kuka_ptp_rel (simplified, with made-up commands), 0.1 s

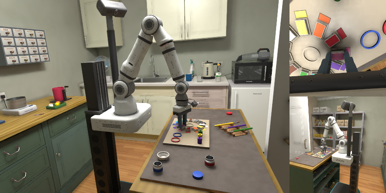R joints 1 26 136 0 19 27, 420 -7 51, -1 0 -100, -47 -88 0, 30. Torso joints 560. Base. Camera 586 -1019 486, -35 91 -24, 94 34 -7

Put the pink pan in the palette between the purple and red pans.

PTP_REL {A1 0.04, A2 0.21, A3 -0.04, A4 0.00, A5 -0.17, A6 -0.04}
GRIP(27.0)
